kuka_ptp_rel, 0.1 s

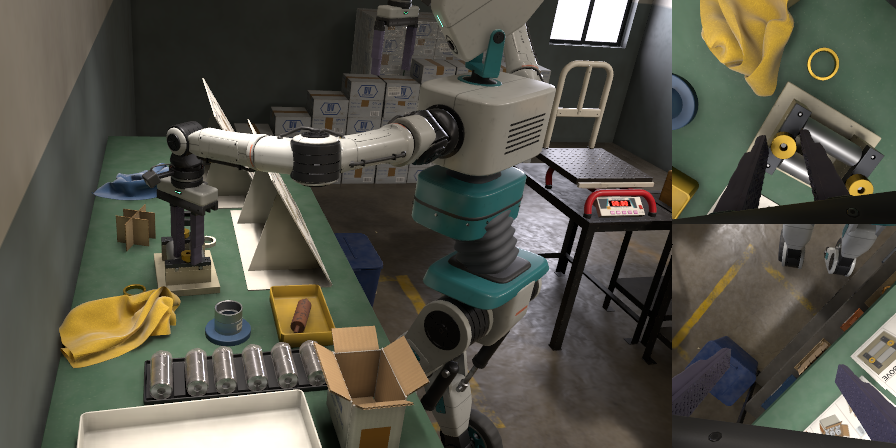R joints 143 25 -114 84 -44 99 -128, 420 -133 397, 0 0 -100, 0 100 0, 128. L joints 34 94 -42 86 -86 83 92, 351 607 87, 0 0 -100, 99 15 0, 39. Torso joints 343. Base. Camera -660 1343 769, 58 -70 -43, -74 -67 9

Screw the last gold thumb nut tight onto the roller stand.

L: PTP_REL {A1 -0.16, A2 0.18, A3 0.08, A4 0.17, A5 0.16, A6 -0.12, A7 6.62}
L: GRIP(0.1)
